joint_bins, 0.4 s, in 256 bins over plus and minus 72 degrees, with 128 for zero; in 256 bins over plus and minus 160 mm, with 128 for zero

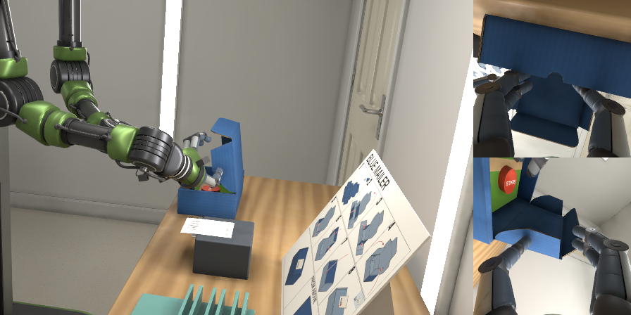R joints 13 4 84 55 -66 -118, 569 -106 159, 25 97 0, -54 14 83, 64, tips 0 -42 146, 12 40 147, -12 39 147. L joints -50 -5 84 -71 -80 1, 509 1 73, 93 -16 -34, 12 98 -14, 64, tips 0 41 146, 12 -40 147, -12 -39 147. Torso joints 697. Base. Camera 722 -1307 503, -7 96 -27, 99 10 9

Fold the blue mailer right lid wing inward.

116 127 131 118 144 141 127 128 128 128 128 128 128 128 128 128 128 128 128 128 128 128 128 128 128 128 128 128 128 128 128 128 128 128 128 128
